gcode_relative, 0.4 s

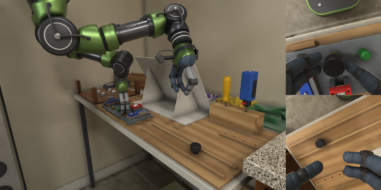R 415 -419 197, 0 0 -100, 35 94 0, 28, tips 0 -23 130, 12 22 131, -12 22 131. L 387 -65 57, 0 -1 -100, 31 95 -1, 38, tips 0 28 145, 12 -27 146, -12 -27 147. Base. Camera -18 -831 366, 54 80 -28, 82 -57 -5

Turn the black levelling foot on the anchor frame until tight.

T1 G91 G1 X0.0 Y0.0 Z0.0 A0.0 B0.0 C0.0 S27.5
T2 G91 G1 X-0.6 Y0.2 Z0.6 A-0.3 B-0.2 C43.7 S37.5
